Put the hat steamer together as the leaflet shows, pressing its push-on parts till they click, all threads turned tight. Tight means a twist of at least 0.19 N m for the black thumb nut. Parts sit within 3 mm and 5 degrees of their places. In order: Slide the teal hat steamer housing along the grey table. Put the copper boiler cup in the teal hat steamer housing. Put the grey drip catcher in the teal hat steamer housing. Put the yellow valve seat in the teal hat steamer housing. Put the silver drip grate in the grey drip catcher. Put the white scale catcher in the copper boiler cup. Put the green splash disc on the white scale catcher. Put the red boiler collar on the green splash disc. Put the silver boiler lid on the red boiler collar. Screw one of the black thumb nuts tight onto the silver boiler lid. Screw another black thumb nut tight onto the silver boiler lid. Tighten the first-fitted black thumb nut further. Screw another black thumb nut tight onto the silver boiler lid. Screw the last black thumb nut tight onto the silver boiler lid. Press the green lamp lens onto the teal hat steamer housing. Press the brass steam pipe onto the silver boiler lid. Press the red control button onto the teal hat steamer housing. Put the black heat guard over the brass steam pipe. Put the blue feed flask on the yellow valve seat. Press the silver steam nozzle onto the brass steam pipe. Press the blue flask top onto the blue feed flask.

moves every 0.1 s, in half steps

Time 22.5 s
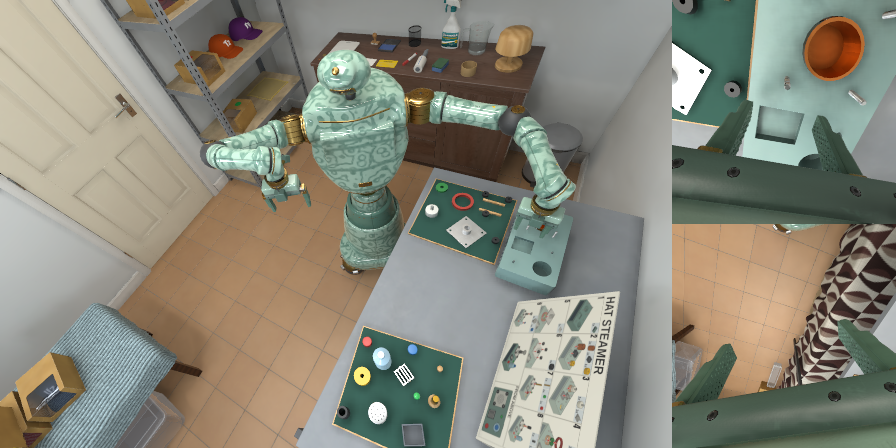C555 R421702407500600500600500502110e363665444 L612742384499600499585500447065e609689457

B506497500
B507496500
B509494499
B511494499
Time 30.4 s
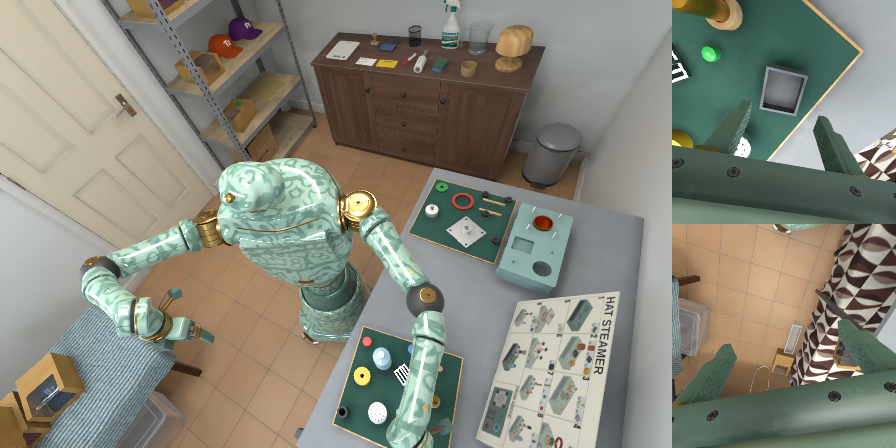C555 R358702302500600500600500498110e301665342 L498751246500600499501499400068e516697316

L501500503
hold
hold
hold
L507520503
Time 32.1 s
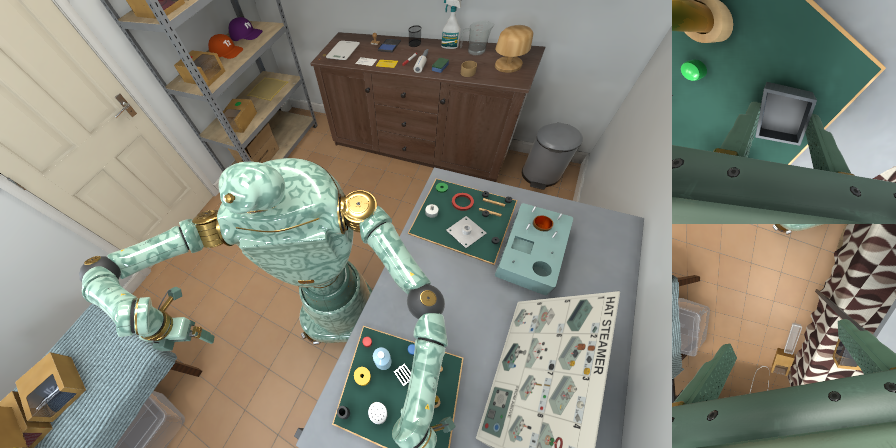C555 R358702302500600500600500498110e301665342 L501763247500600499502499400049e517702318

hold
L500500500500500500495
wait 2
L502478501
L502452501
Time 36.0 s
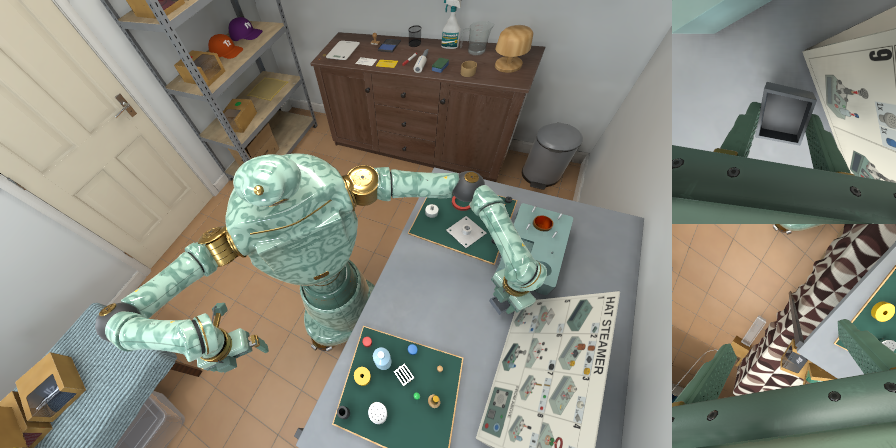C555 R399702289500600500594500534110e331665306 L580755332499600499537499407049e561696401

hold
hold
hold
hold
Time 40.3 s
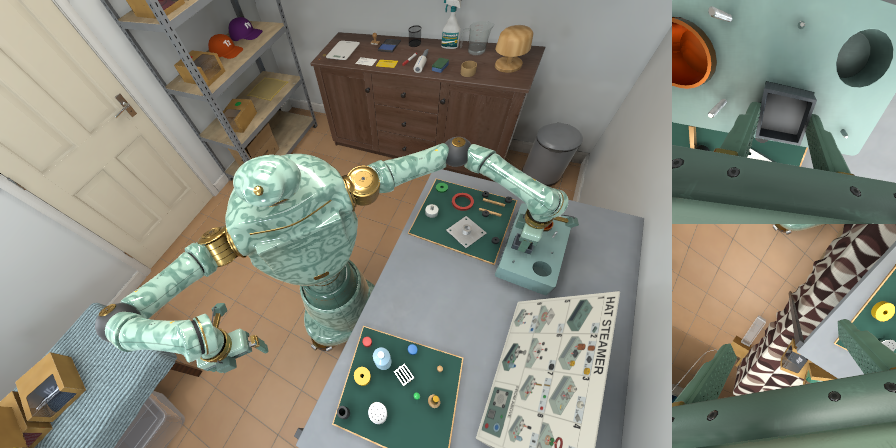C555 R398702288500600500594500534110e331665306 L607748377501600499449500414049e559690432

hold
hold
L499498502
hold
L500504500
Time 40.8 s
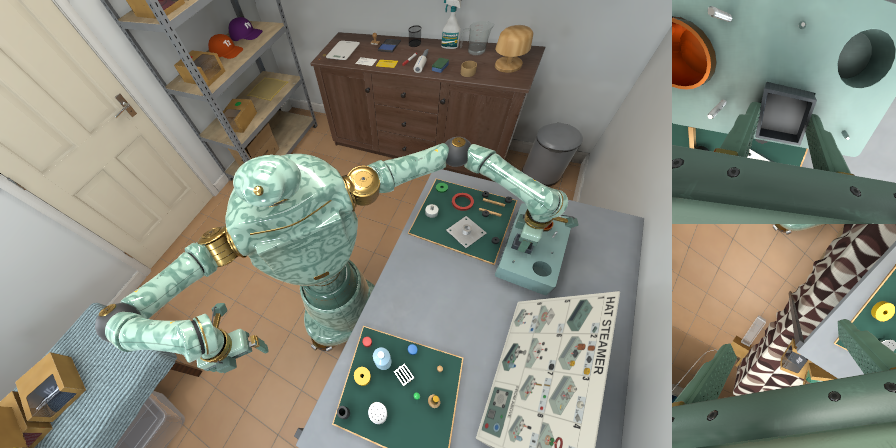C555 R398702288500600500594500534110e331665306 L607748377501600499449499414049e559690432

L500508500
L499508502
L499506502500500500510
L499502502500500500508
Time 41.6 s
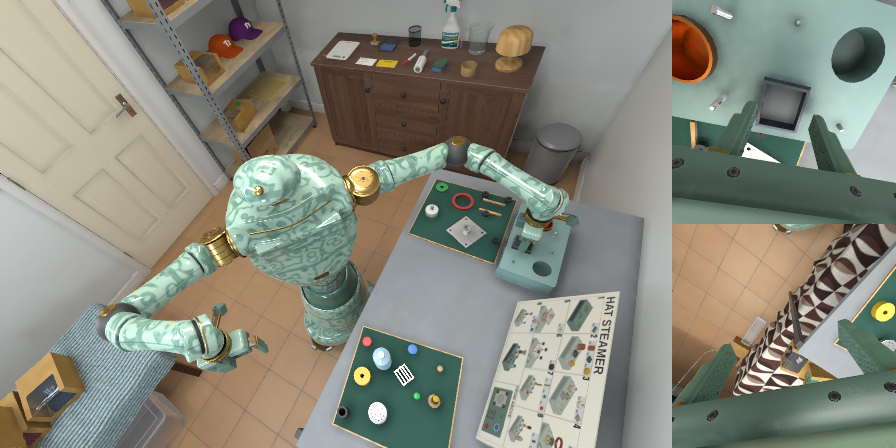C555 R398702288500600500594500534110e331665306 L606744376501600499450499414057e559689432

L453468471500500500503
L433484458
L415494447499498502500
L409496443
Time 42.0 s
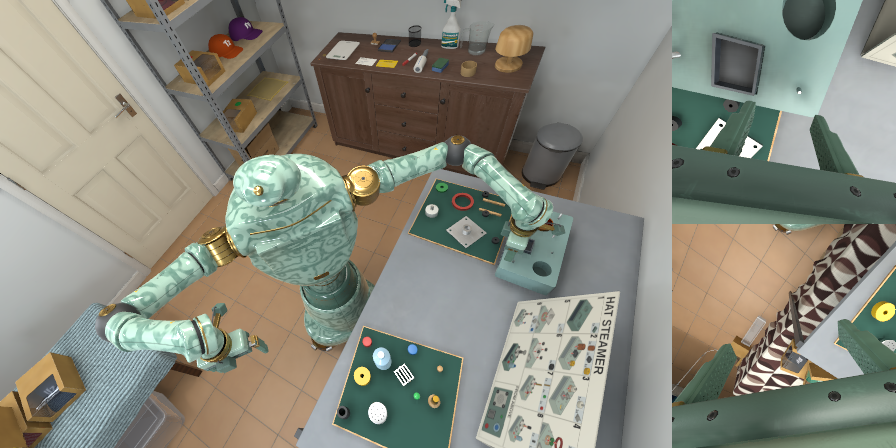C555 R398702288500600500594500534110e331665306 L590740366501600498450499413060e559689433

L408496440499498502504
L408496440
L407496442502498501500
L409496443
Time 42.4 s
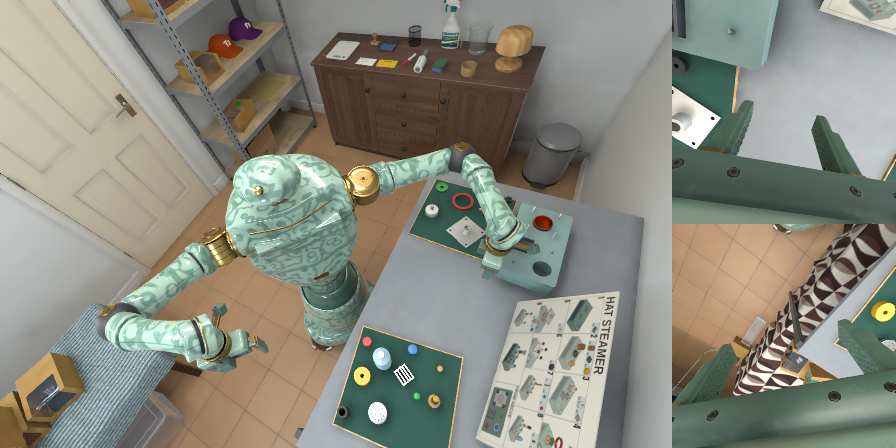C555 R398702288500600500594500534110e331665306 L570740353502600499451500413064e560691426

L409498443499498502503e510504448
L409496443
L409494443
L409496443
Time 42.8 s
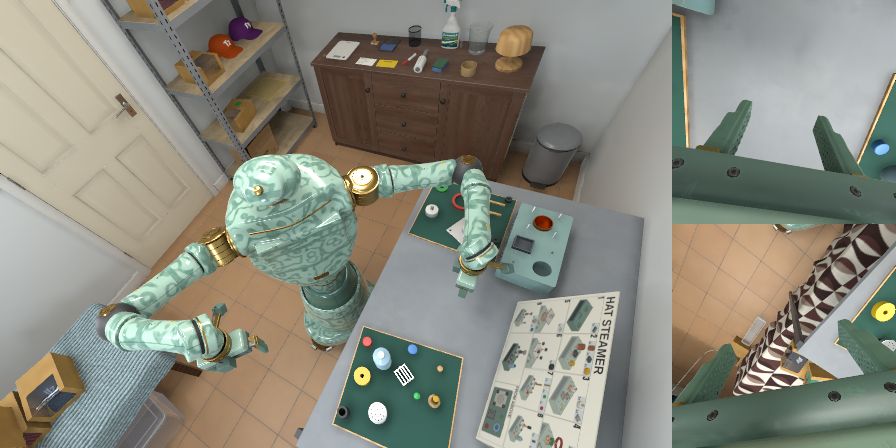C555 R398702288500600500594500534110e331665306 L550739340501600499452499412067e562692413

L409496443502498501503
L409498443
L409496443499498502500
L409496443
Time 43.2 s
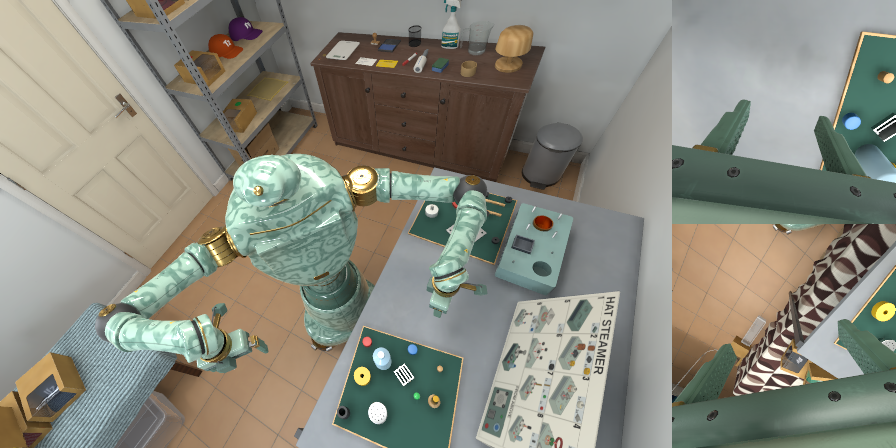C555 R398702288500600500594500534110e331665306 L530738327501600499453500412070e560693394

L411496443
L411496443500498500500
L411496443
L409496443497498501500
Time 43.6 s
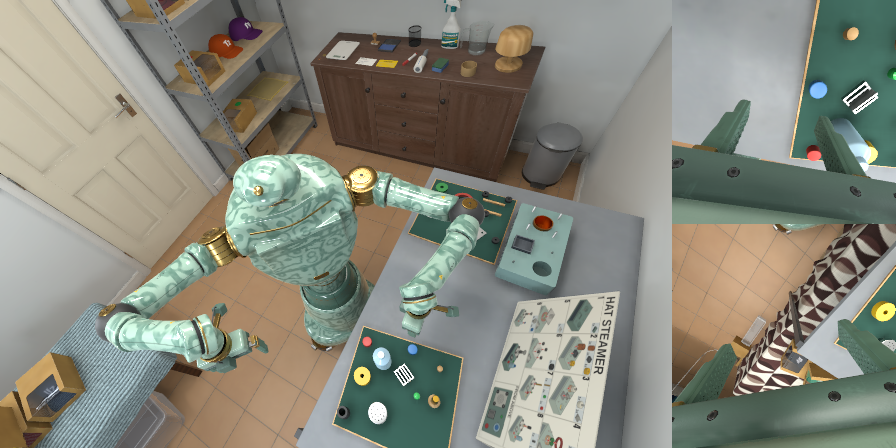C555 R398702288500600500594500534110e331665306 L510738314501600500454500411070e553692374

L408496444
L409496443
L411496443500498500500
L411496443
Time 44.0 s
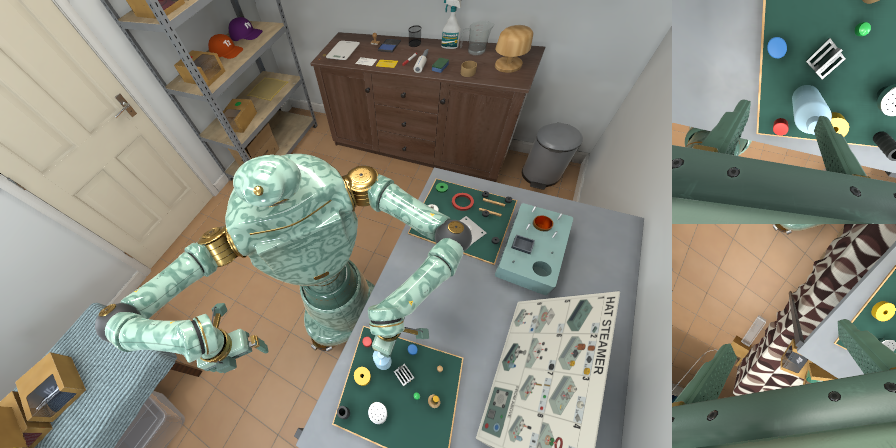C555 R398702288500600500594500534110e331665306 L490737301501600500456500410070e540690356

L409494443
L411496443497498501500
L412498444
L427504452
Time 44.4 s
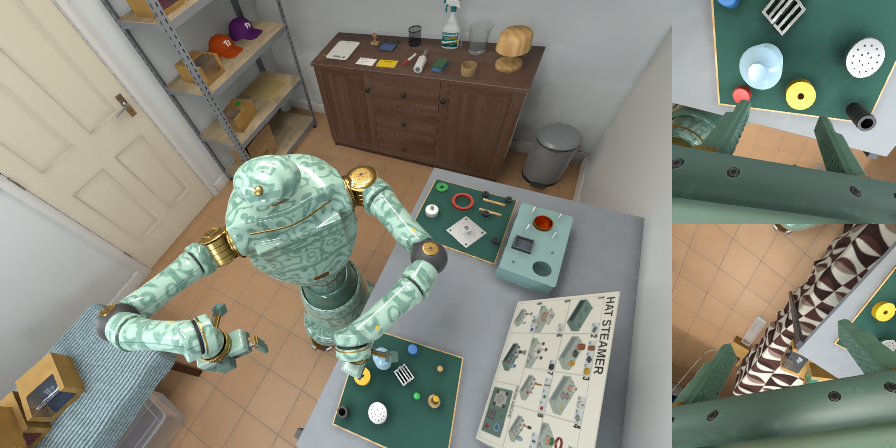C555 R398702288500600500594500534110e331665306 L471737289501600500457500410070e522689342

L446514464
L471528480
L490536494
L501524498
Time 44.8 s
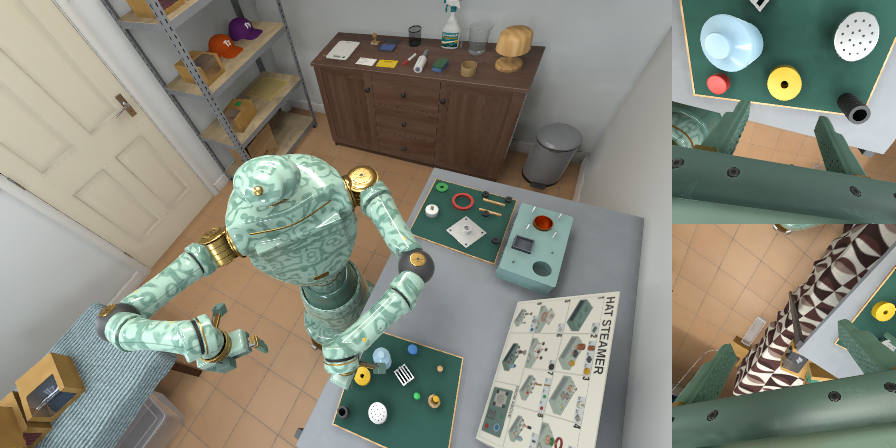C555 R398702288500600500594500534110e331665306 L465743285500600500457500410070e514692338

L500508500
hold
hold
L506522500
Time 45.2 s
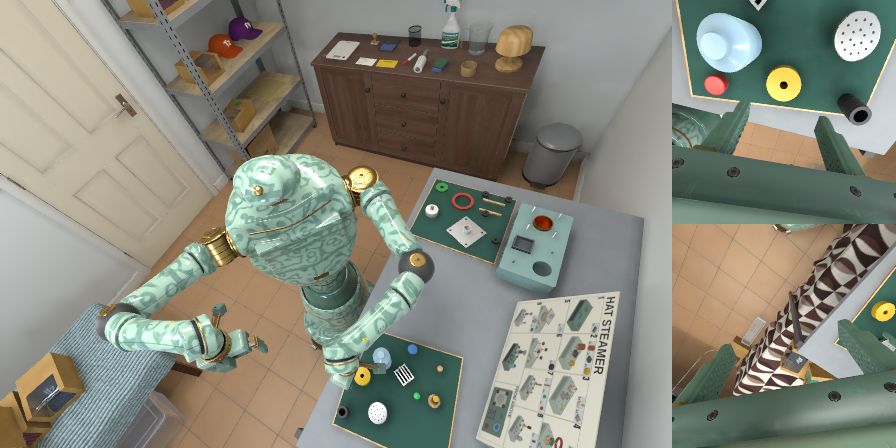C555 R398702288500600500594500534110e331665306 L465744285500600499456499410070e514693338

L509546499500498500497
L509558499
L509556499499500502500
L507554498
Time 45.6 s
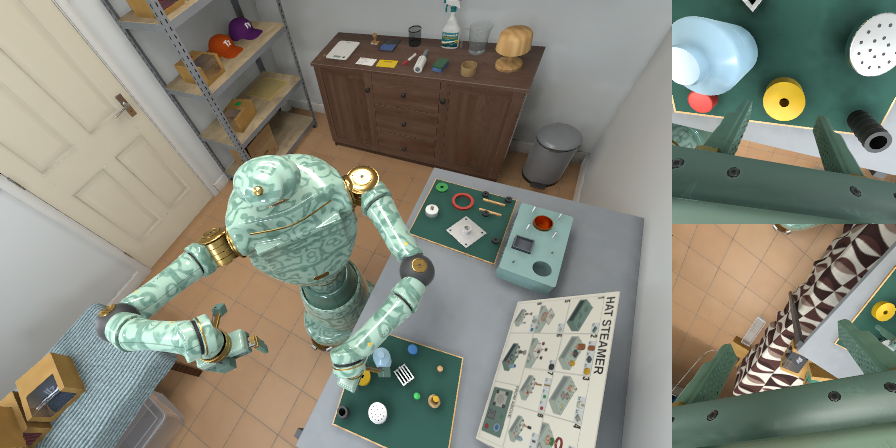C555 R398702288500600500594500534110e331665306 L467756285499600500457499410067e515701339

L504546500
L502530501
L502516501500500500500
hold
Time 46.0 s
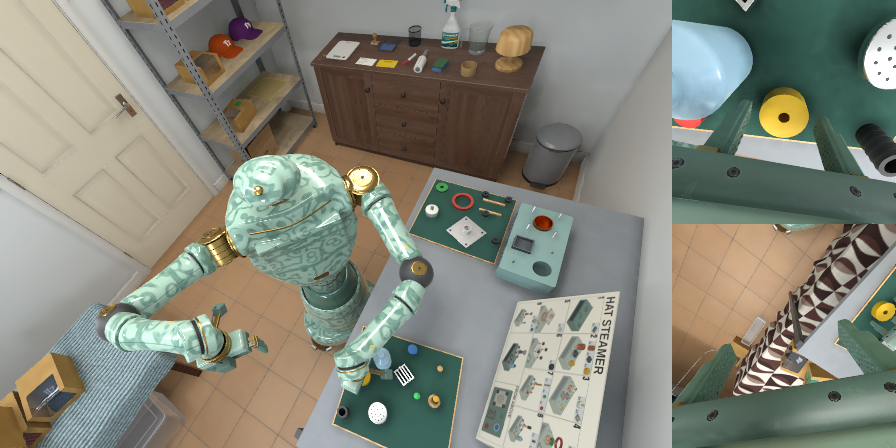C555 R398702288500600500594500534110e331665306 L468763284499600500457500410067e514706340

hold
L499498502500500500476
hold
L500500500
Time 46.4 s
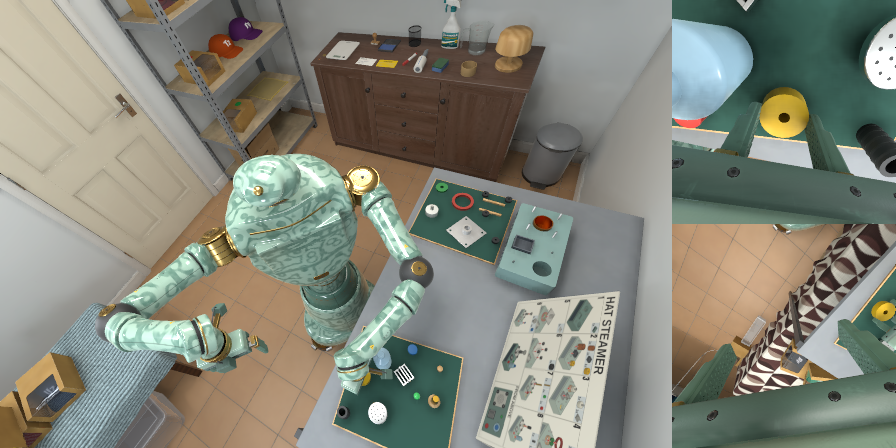C555 R398702288500600500594500534110e331665306 L468762284499600500457500410048e514706340

hold
hold
L499500502500500500493
L499500502500500500504
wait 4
L500476500
L502448501
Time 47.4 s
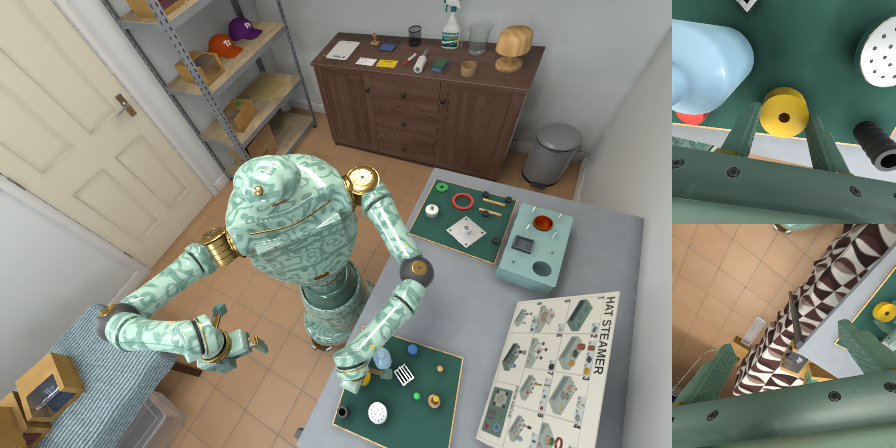C555 R398702288500600500594500534110e331665306 L468759284499600500457499410048e515705339

L507422505
L516408508
L531404514
L547410523
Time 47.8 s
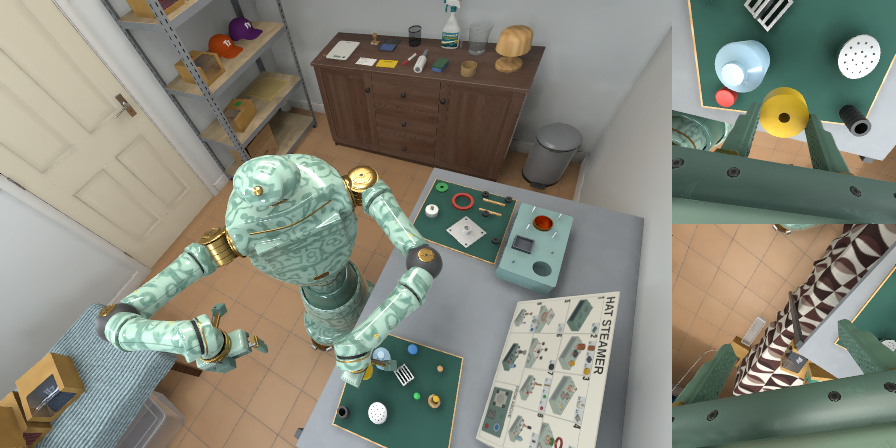C555 R398702288500600500594500534110e331665306 L473740287499600499457499410048e519693340

L565428532
L580444538
L589460541
L594476545
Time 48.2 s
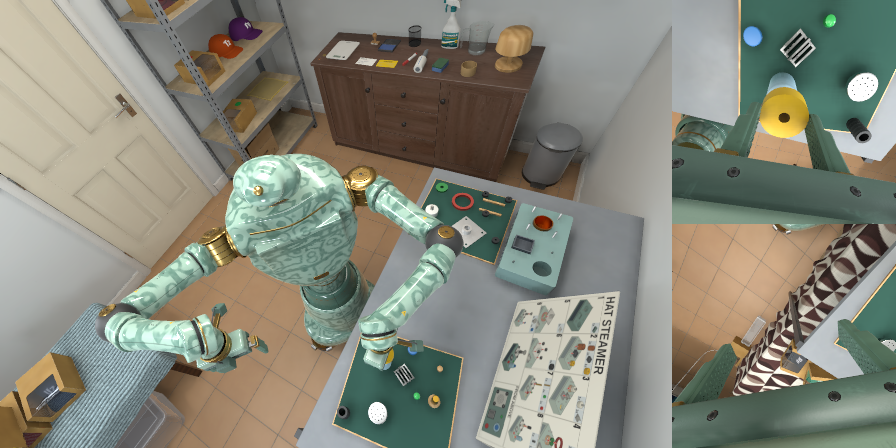C555 R398702288500600500594500534110e331665306 L490729295499600499457499410048e533685349

L596486546
L596492546
L598496547
L598498547
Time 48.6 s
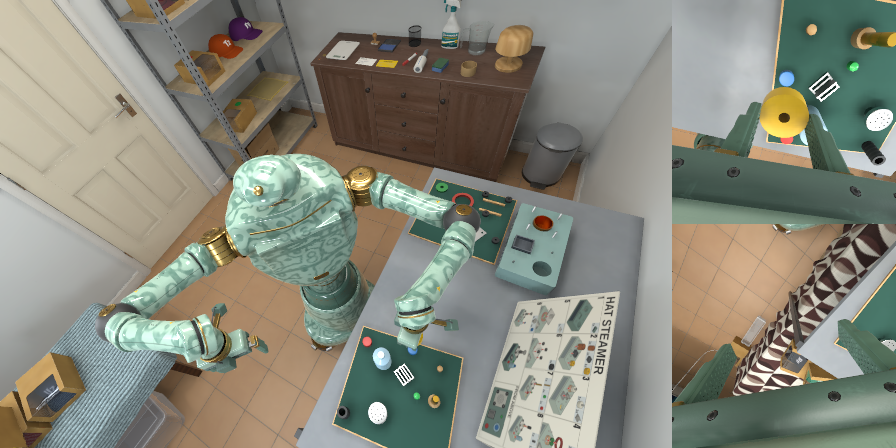C555 R398702288500600500594500534110e331665306 L511727305499600499457499410048e547685364

L596498546
L598498547
L596500546
L596500546
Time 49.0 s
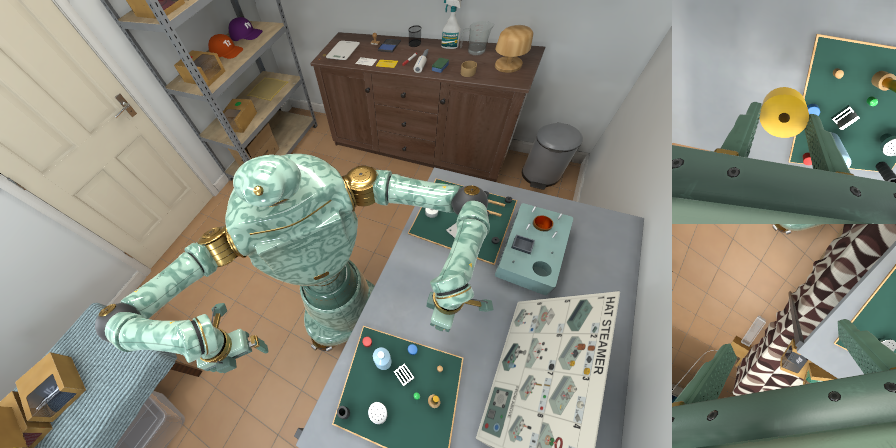C555 R398702288500600500594500534110e331665306 L532727315499600499457499410048e556687380

L596502546
L594504545
L594504545
L594504545
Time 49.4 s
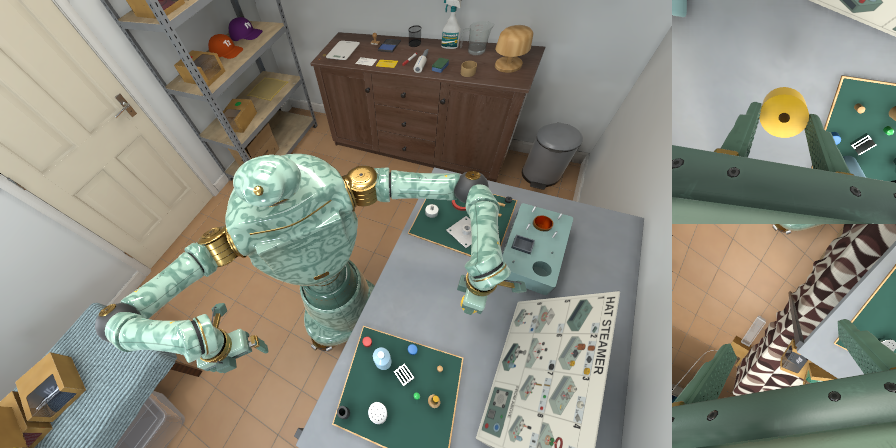C555 R398702288500600500594500534110e331665306 L553728325499600499457499410048e560689394

L594508545
L594510545
L592510545
L594510545
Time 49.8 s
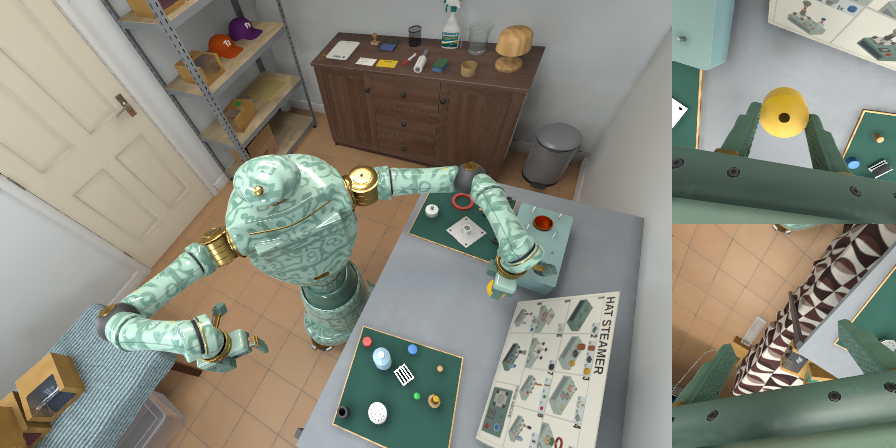C555 R398702288500600500594500534110e331665306 L574730335499600500457499410048e562690404

L594512545501500498500
L594512545
L594514545
L595512544
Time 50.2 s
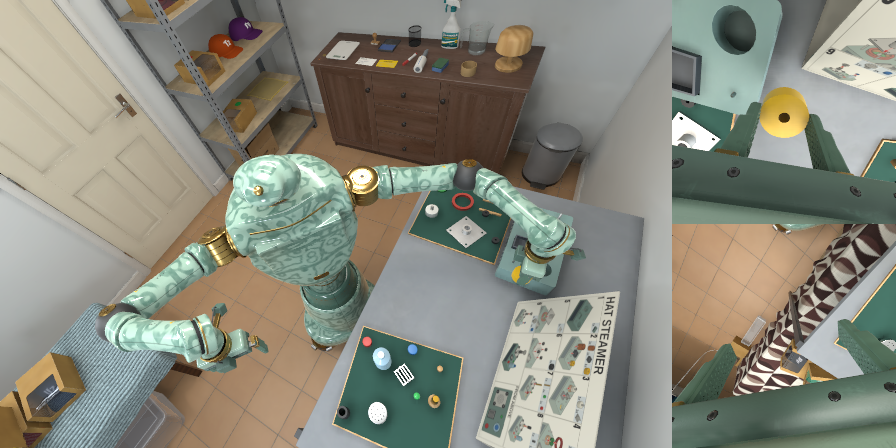C555 R398702288500600500594500534110e331665306 L594733346499600500457500410048e562692408

L595512544
L589514541
L570520534
L551528524
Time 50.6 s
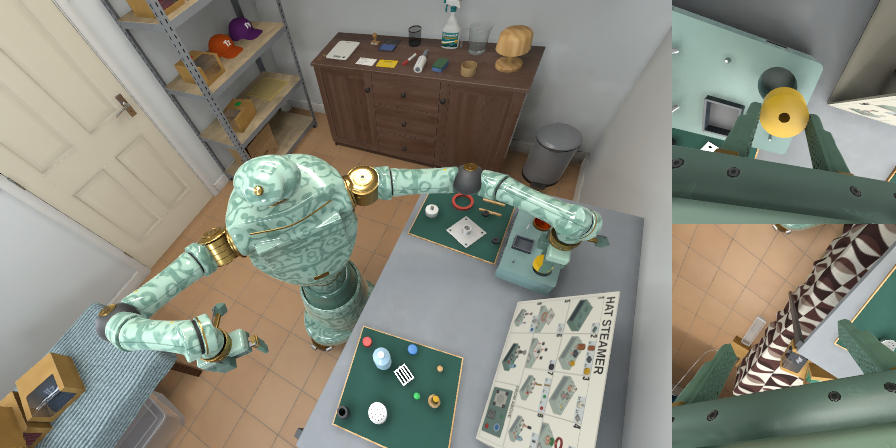C555 R398702288500600500594500534110e331665306 L612737354499600500457500410048e562693405

L528538511
L510540502
L501526498
hold
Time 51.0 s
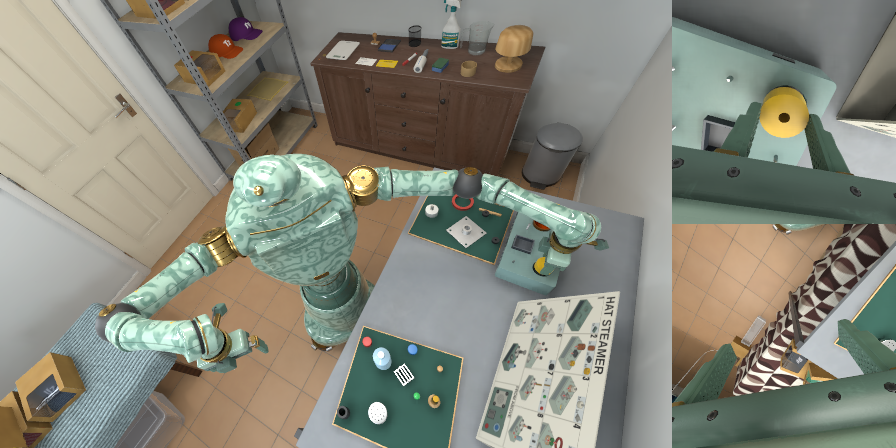C555 R398702288500600500594500534110e331665306 L614744355500600500457500410048e562695404

hold
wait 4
L497498501
hold
hold
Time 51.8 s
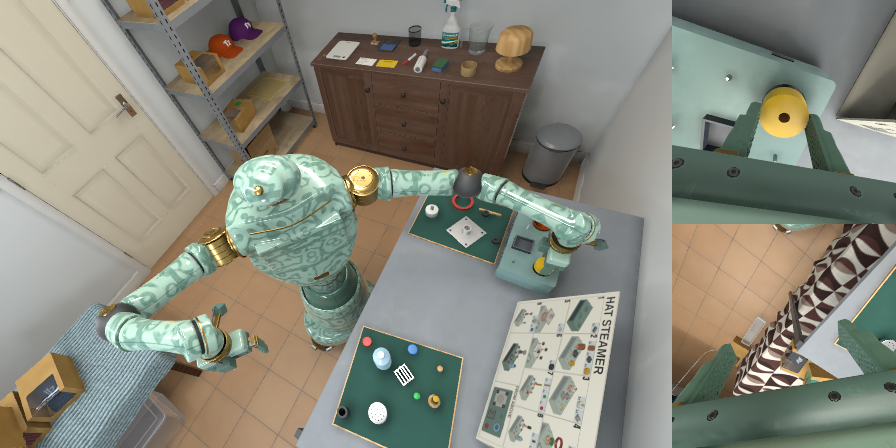C555 R398702288500600500594500534110e331665306 L614744355500600500457500410048e562695404

L500500500
hold
L498500499
L497504501
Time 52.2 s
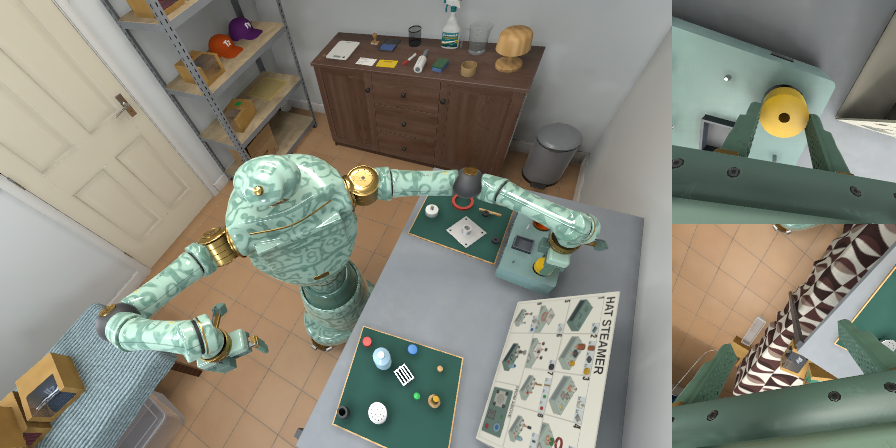C555 R398702288500600500594500534110e331665306 L614744355500600500457500410048e562695404

L499506502
L499506502
L500508500
L500510500
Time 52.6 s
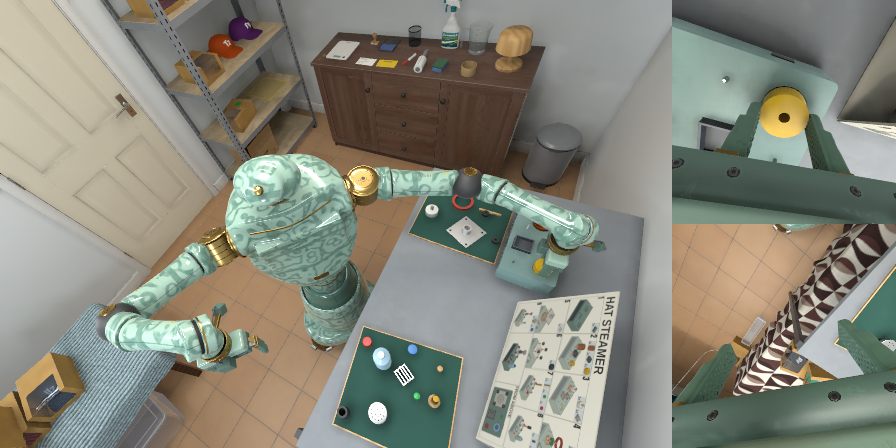C555 R398702288500600500594500534110e331665306 L614746355500600500457500410048e562696404

hold
L499502502
hold
hold
hold
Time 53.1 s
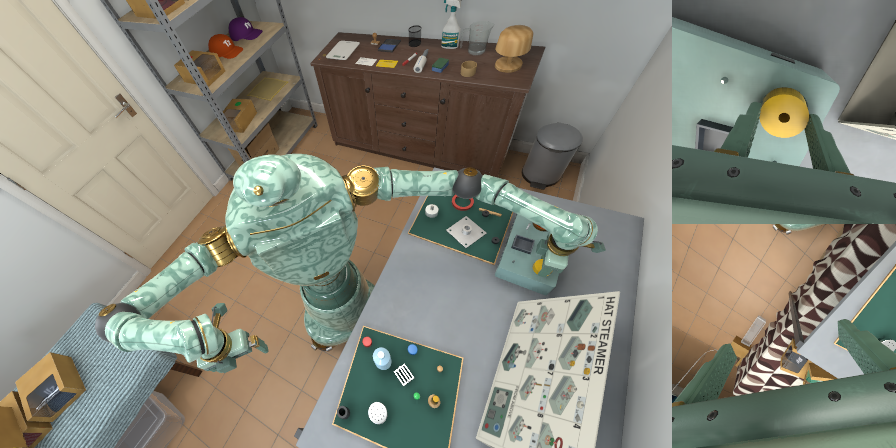C555 R398702288500600500594500534110e331665306 L614747355500600500457500410048e562696405

L500506500
L500514500
L498514499
L497508501500500500510
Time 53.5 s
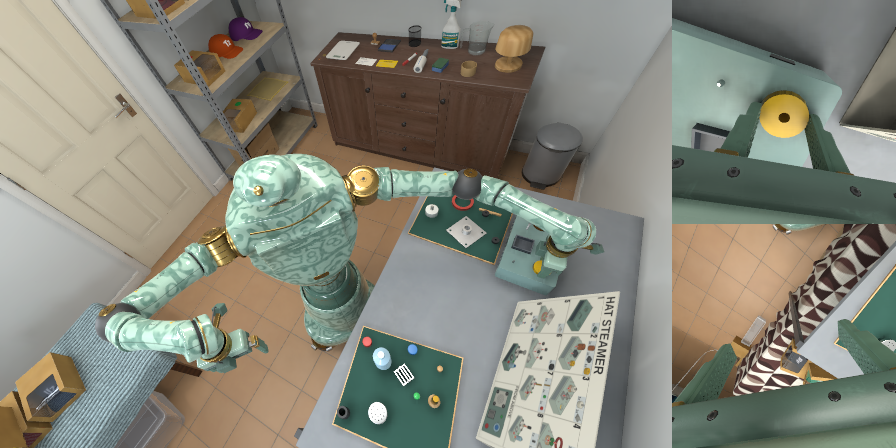C555 R398702288500600500594500534110e331665306 L614750355500600500457500410048e562697404

L499502502500500500509
hold
hold
L498496499
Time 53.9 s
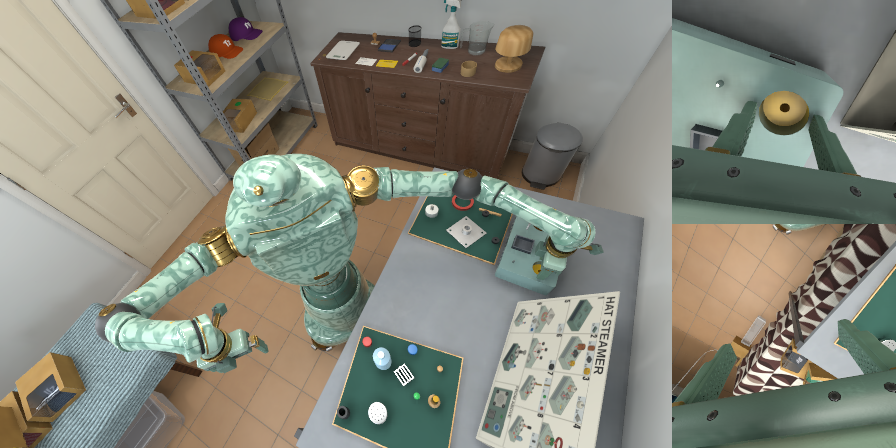C555 R398702288500600500594500534110e331665306 L614750355500600500457500410057e562697404

L496476499
L489458496
L468462483500504500497
L446478468500508500500
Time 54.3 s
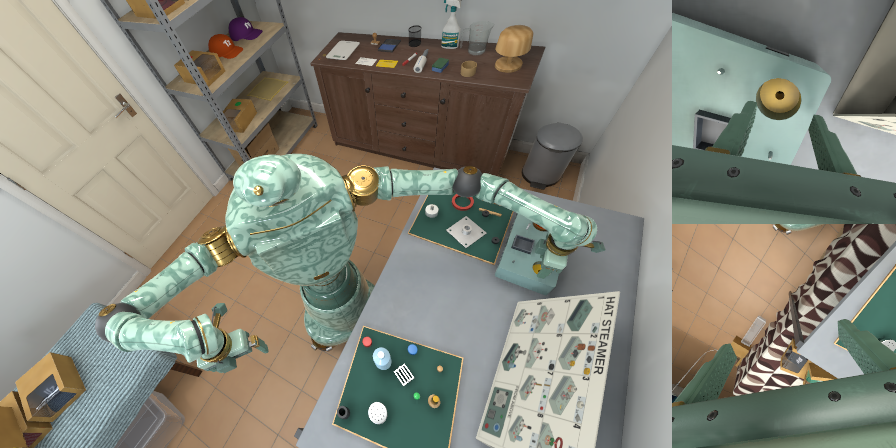C555 R398702288500600500594500534110e331665306 L611744353500600500456500410057e562695406

L427492456500510500500e501490513
L413502449499512502495e500496506
L407504446499514502500
L405506446499514502497
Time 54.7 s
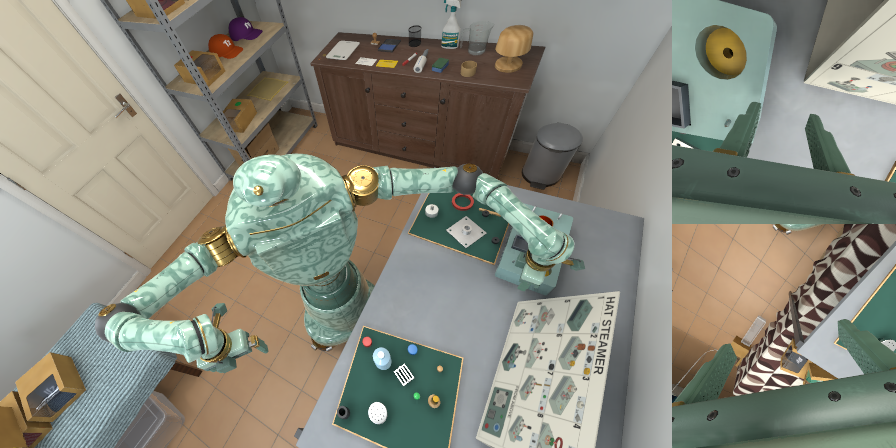C555 R398702288500600500594500534110e331665306 L593743342501600500448500415049e562695407

L405506446499514502500
L406506444499512502497
L406504444500512500500
L406504444500514500497
